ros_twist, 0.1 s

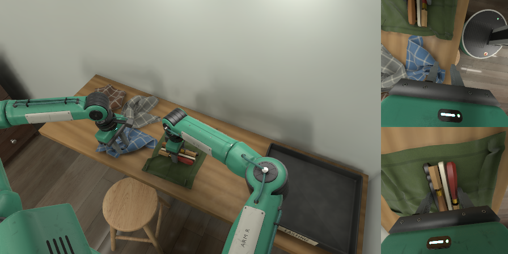R 602 93 16, 1 -1 -100, -100 -9 0, 63. L 489 267 102, 1 -21 -98, -100 -1 0, 31. Base. Camera 133 -191 927, 53 26 -80, 44 -90 0

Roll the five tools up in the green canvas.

right_twist: {linear: {x: 0.002, y: -0.001, z: 0.012}, angular: {x: 0.00, y: 0.00, z: 0.00}}
right_gripper: {position: 0.062}
left_twist: {linear: {x: 0.000, y: 0.000, z: 0.000}, angular: {x: 0.00, y: 0.00, z: 0.00}}
left_gripper: {position: 0.031}
cmd_vel: {linear: {x: 0.000, y: 0.000}, angular: {z: 0.00}}
